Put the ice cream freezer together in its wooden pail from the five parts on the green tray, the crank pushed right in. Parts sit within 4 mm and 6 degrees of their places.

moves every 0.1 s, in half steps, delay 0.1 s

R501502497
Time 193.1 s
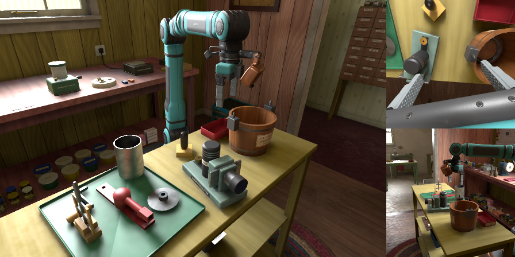C528 R527580440500600500547500588110

E490500
E465500
E431500
E399500
E380500
E381500
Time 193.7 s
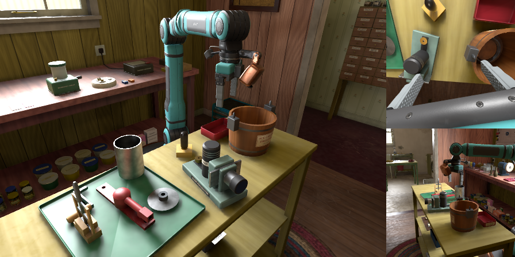C528 R527580440500600500547500588110

E401500
E436500
hold
hold
hold
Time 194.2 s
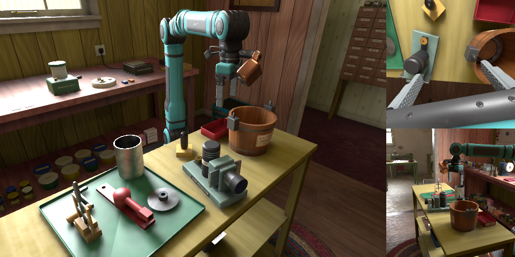C528 R527580440500600500547500588110

hold
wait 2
E502500
E518500
E547501
E582502
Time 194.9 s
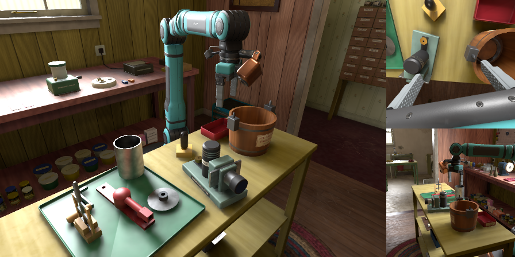C528 R527580440500600500547500588110

E610503
E622503
E615503
E589502
hold
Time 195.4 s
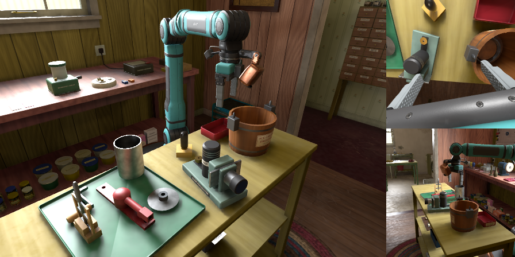C528 R527580440500600500547500588110

hold
hold
hold
hold
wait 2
R486506494498508496500
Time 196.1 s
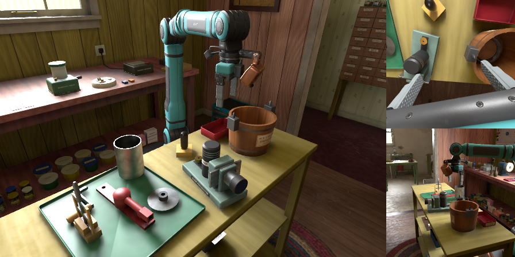C528 R527580440500600500547500588110

R468508490495516491500
R444510485491526484500
R425512481485534478500
R412514479483540475500
R405516477480542477500
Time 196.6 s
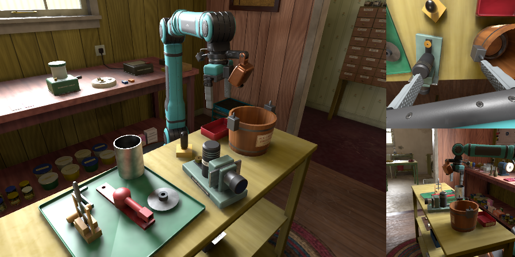C528 R519581438508600495558500581110

R405514477478544477500
R403516475476544478500
R402516475475544480500
R400516475474544481500
R398516475474544484500
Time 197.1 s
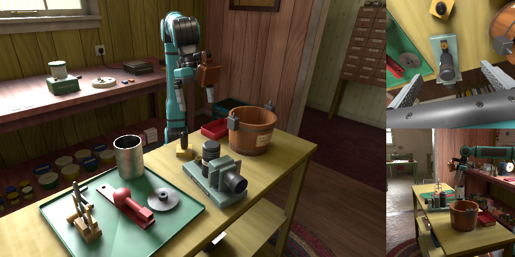C528 R501584434519595477578500562110

R399516475472544484500
R398518473471544486500
R398520473470544487500
R396520474469546491500
R396522474468546493500
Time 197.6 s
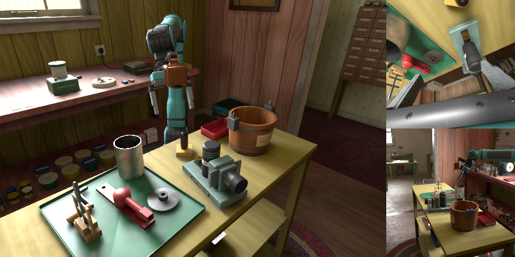C528 R482586430519587455593499537110

R396522476468546495500
R394524476468544495500
R394526477468544496500
R394530477468544498500
R400534478470544500500
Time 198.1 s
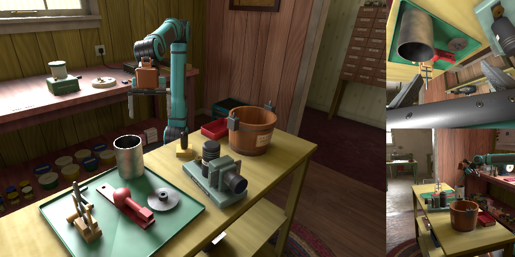C528 R462590426507575434600499509110

R407538480470542502500
R426540483474536504500
R447538486480528505500
R469530491486520503500
R483520492
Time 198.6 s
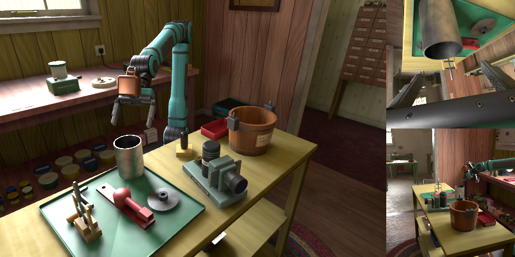C528 R447597423489563423599500485110

R491512495
hold
hold
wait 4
R503506495
hold
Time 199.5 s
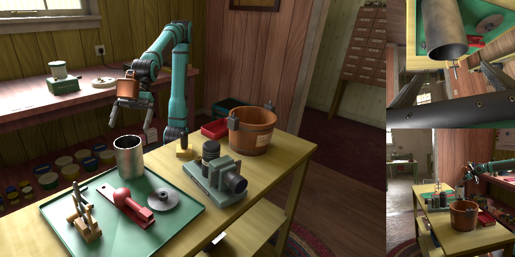C528 R445599423486561422598500482110

hold
R503504495
hold
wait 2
R500520490498502500500
R499540482
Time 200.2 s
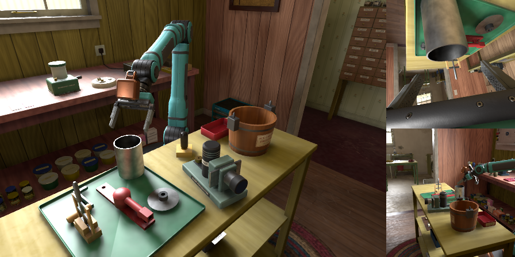C528 R446599422486561422598500482110

R497562472
R496574466500500502500
R496568468
R497556476
R499540482
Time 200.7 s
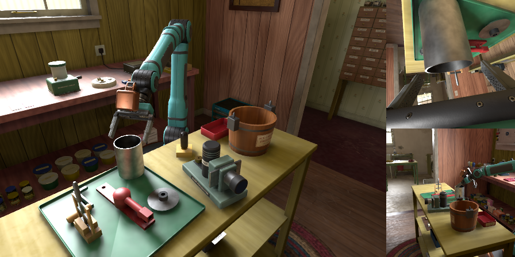C528 R445608418485560422598500481110

R500526488
hold
hold
hold
R502504498500500500460
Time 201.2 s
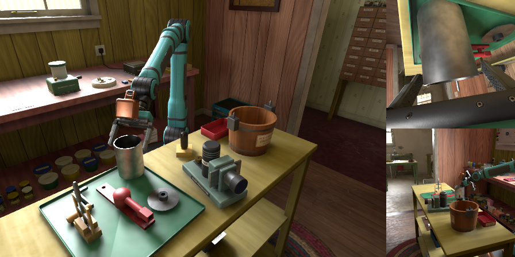C528 R444613416485560422598500481110

R502504498500500500460
R502504498500500500460
R502504498500500500490
R501504496500500500490
R501504496500500500490
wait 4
R504476497
R506448499500496500500
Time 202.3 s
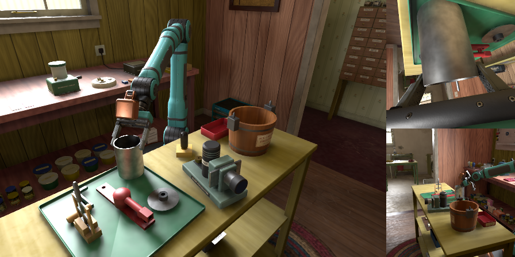C528 R444614416485560422598501481090

R517406503500490500500
R530378509500482500500
R552366517500478500500
R573364525498474500500
R591374533498474500500
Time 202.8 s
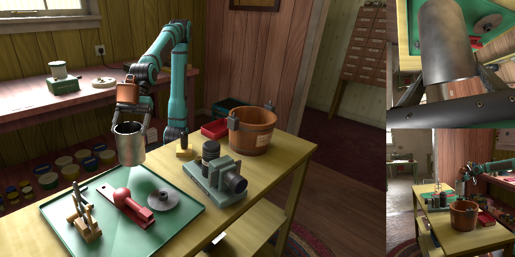C528 R447598418490561421599500488090

R606382541498472500500
R615396544500472500500
R625406547500472500500
R631416550500472500500
R635424555500472500500
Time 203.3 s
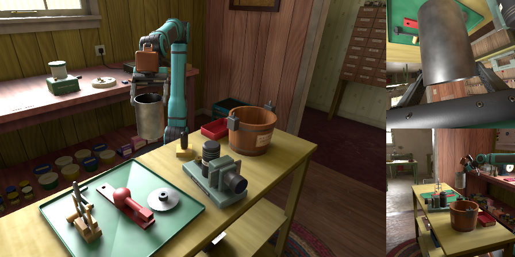C528 R466576425503560420600501505090

R640434556500472500500
R642442557500472498500
R645450559500472498500
R647458561500472498500
R650466561500472500500
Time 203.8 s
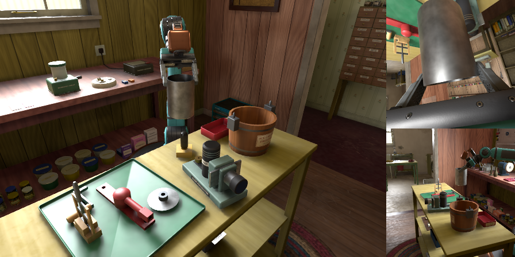C528 R492563436517561422598501522090

R651472563498472499500
R652482563500472500500
R652490562500472500500
R654502563501472498500
R652514562501472498500
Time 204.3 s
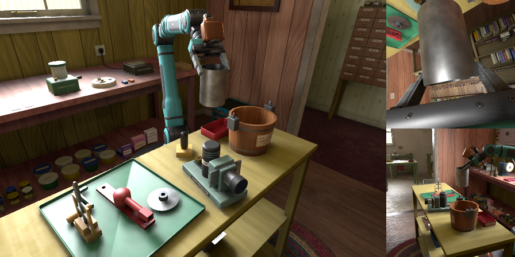C528 R520558448530560426592501539090

R650530562501472498500
R647548560500472500500
R636572556500472500500
R619594550500472500500
R594618539500472500500
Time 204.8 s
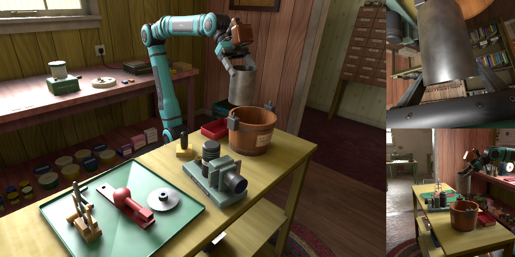C528 R547563460542560432584501554090

R566638528500474500500
R538650516
R519650508501488498500
R507630501
R501604498
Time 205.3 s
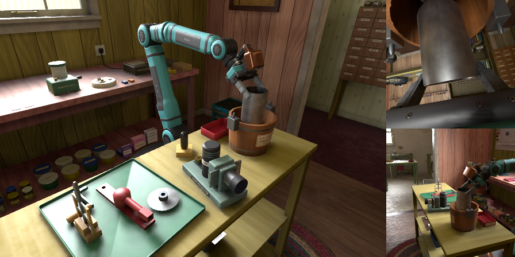C528 R560586466552560439576501566090

R500572497
R500546497
hold
R500512497
hold
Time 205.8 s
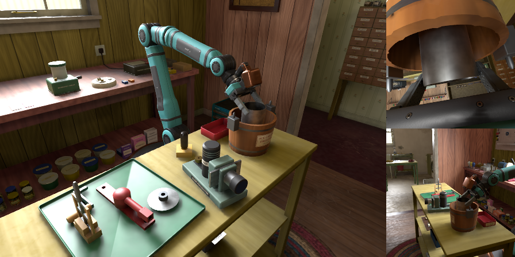C528 R560600466553560440575500567090

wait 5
R498500496
hold
hold
hold
R500516497
R499530499
R499542499
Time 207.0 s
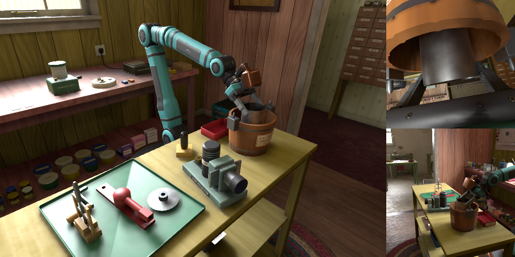C528 R560601466553560440575500567090

R499544499
R498542496
R498538496
R498532496
R500528497
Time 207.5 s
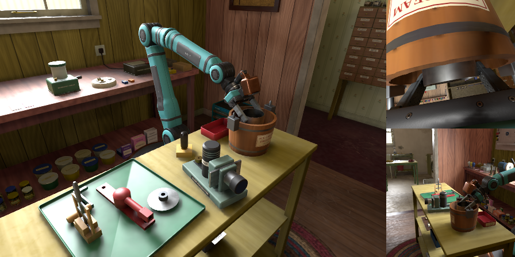C528 R560608466553560440575500567090

R500520497
hold
hold
hold
R500506497500500500512
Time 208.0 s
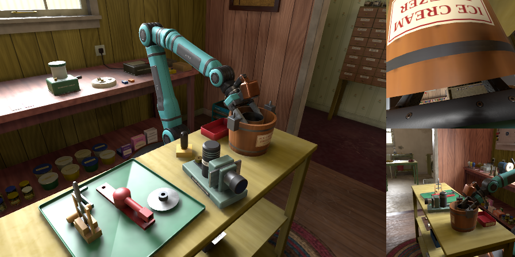C528 R560612466553560440575501567090

hold
hold
hold
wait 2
R492478503
R484450509501502501500
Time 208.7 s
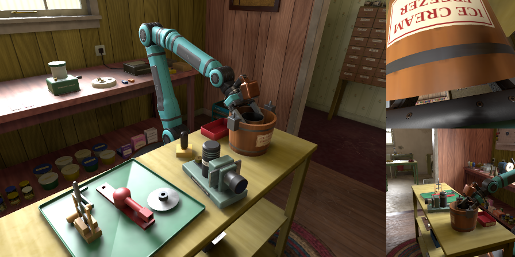C528 R560612466553560440575501566102

R470412513500508500500
R454386507500516500500
R430382486500522500500
R409388462500526500500
R393408435498530499500
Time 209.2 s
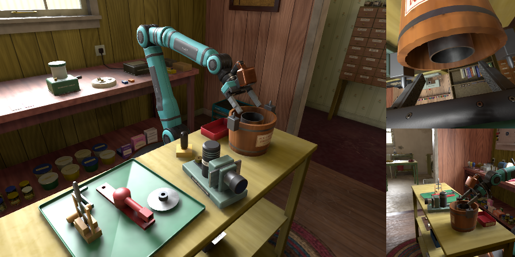C528 R554597468549560437578501562102

R382428418498530499500
R377448404498532499500
R375462395499532502460
R374474390499532502460
R373482386497532501460
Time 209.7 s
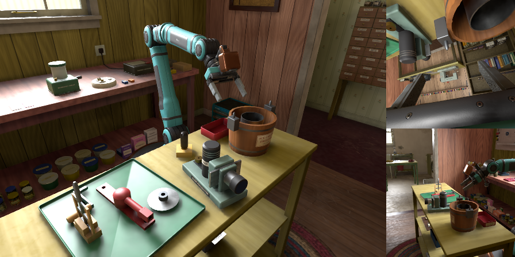C528 R533583454537559429589500546093

R373492384498532499474
R374496383498532499500
R374502381497532501500
R374506379497532501500
R375508380498532501500
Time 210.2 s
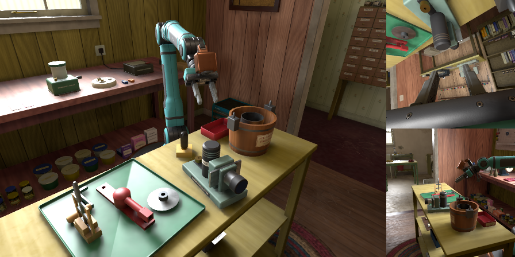C528 R509580434523559422596500528046

R375512380498532501500
R378514380498532502500
R378518380498532502500
R380520380498532500500
R380520379498532500500
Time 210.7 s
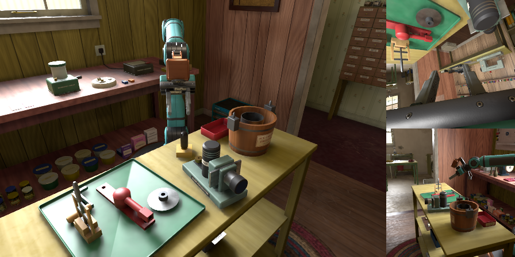C528 R486581412507558419600500509046

R380522378498532500500
R381524379498532502500
R382526380498532502500
R383528380498530502500
R383530378498530502500
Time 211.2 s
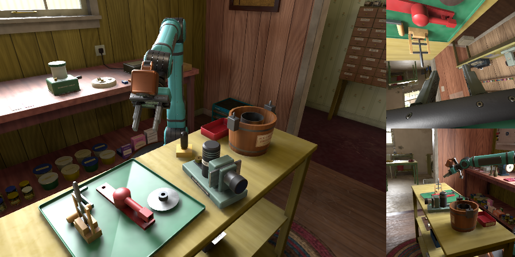C528 R464584390491557419599500489046

R382530379498530500500
R386532381498530500500
R390532388498530500500
R408530405499526502500
R427524422499520503500
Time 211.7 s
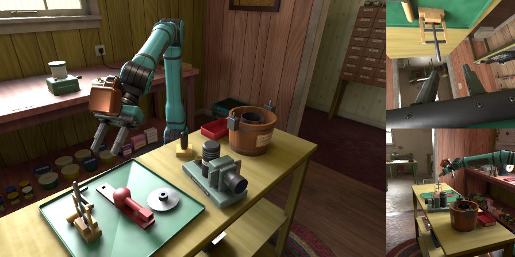C528 R443589369475557421595500470046

R451518445498514501500
R471514464
hold
hold
R498504494501502502500
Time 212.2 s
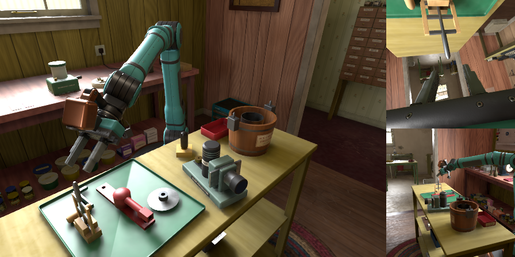C528 R432592359468556424592500461046

hold
R500504496
R500504496500500500500
R500506496
R498522490
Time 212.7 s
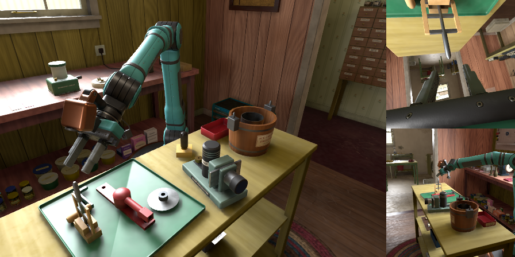C528 R432592358467556424592500460046

R495542483
R491564473
R488576468
R489572470
R492558475
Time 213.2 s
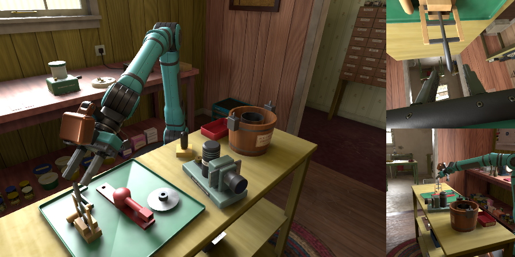C528 R431600355467556424592500461046

R495540483
R497530488
hold
hold
hold
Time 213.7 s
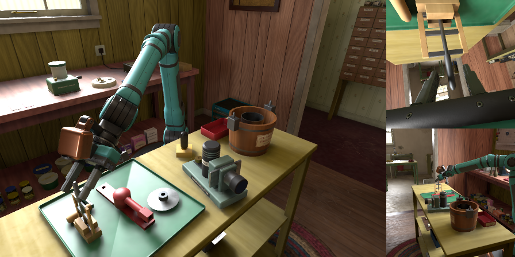C528 R430607353467556424592500461046

hold
R501504497500500500460
R500504496500500500460
R501504497500500500461
hold
hold
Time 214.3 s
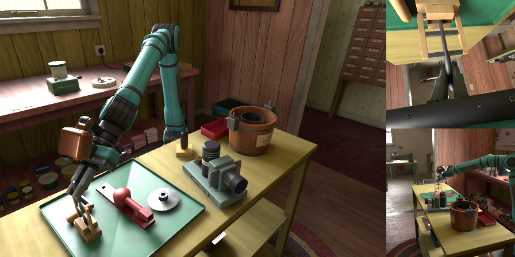C528 R429607352467556424592500461011

hold
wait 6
R501478497
R504450500
R518420512500494500500
R539404529500488500500
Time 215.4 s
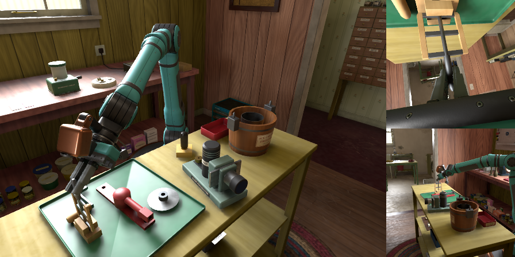C528 R430603353467556424592500461011

R567406550500480500500
R592414573504472498500
R607424584500468500500
R615432590500466500500
R619438594500466500500
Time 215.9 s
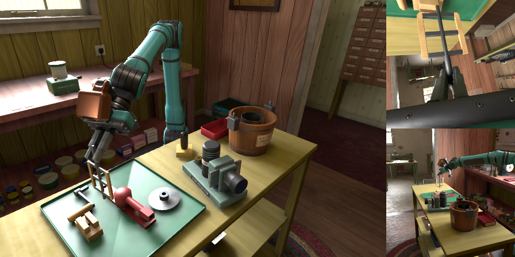C528 R443586364478556420597500474011

R620440596500464500500
R622444598500464500500
R623444598500464500500
R621448599502464500500
R622448598502464500500
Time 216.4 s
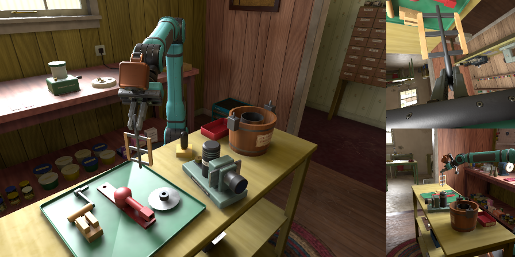C528 R465575382496556417600500496011

R624450600502464500500
R623452599500464500500
R625452601500464500500
R625456603500464500500
R625458604500466500500
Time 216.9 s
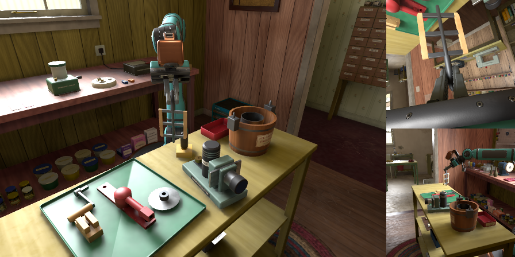C528 R488565401515556419598500518011

R625460604500466498500
R626462605501466498500
R627466605502464501500
R625468608502464501500
R627472607502464501500
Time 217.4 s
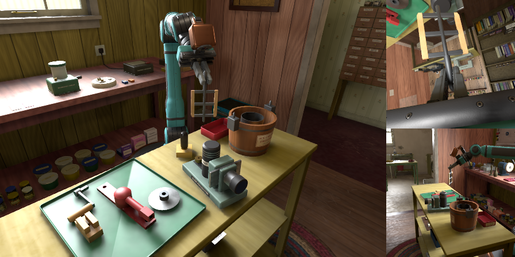C528 R511557421532556424592500539011

R626476608500464500500
R627482608500464500500
R627490609500464500500
R627498609501464498500
R626510610501464498500
